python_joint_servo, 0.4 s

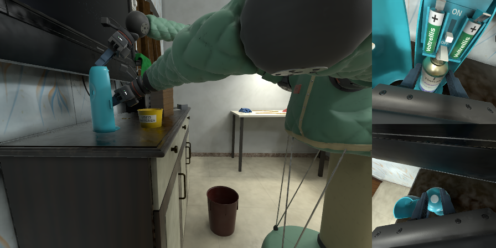R joints 119 9 -112 77 92 -46 -135, 964 190 1191, 60 33 -72, 48 -88 0, 28. L joints 91 44 -92 105 27 -69 -98, 955 190 1042, 89 9 -44, 11 -99 1, 57. Torso joints 605. Base. Camera 598 786 1077, 9 -98 -17, -100 -9 -2
right.servo_j([2.070, 0.160, -1.953, 1.340, 1.604, -0.809, -2.362])
right.gripper.move(0.028)
left.servo_j([1.584, 0.760, -1.614, 1.828, 0.470, -1.197, -1.707])
left.gripper.move(0.057)
torso.move(0.605)
base.move(0.000, 0.000, 0.000)

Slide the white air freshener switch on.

right.servo_j([2.057, 0.153, -1.957, 1.331, 1.616, -0.820, -2.375])
left.servo_j([1.585, 0.781, -1.611, 1.901, 0.467, -1.249, -1.690])
left.gripper.move(0.058)
torso.move(0.604)
base.move(0.000, 0.000, 0.001)
